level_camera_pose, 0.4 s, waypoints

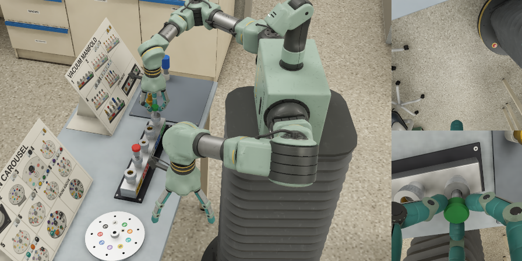R -142 1205 1427, 1 100 -3, 82 1 58, 23, tips 0 -20 146, 17 9 146, -17 10 146. L -23 1028 819, 0 100 0, 0 0 100, 142, tips 0 82 147, 71 -41 147, -71 -41 147. Base. Camera 2190, 1 68 73, 100 -1 0
R464801607501600497582501558023t500500500i500500500m500500500 L494757455500600500500500600142t500500500i500500500m500500500 B500500500

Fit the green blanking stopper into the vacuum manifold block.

R464804607501600497582501558008t500509496i489493494m511494495
